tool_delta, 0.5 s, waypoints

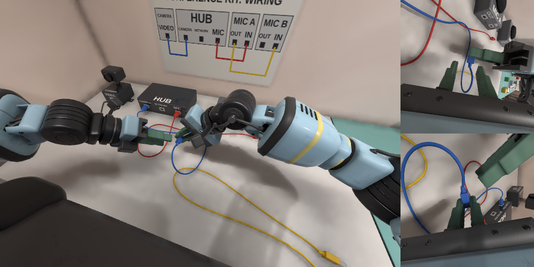R -59 352 298, -68 70 22, -67 -71 22, 12. L -107 332 269, 73 62 29, 68 -70 -22, 36. Base. Camera 438, 0 75 66, 100 0 0

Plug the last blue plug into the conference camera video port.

R500500500500500500488 L497508540501500500500 B500500500
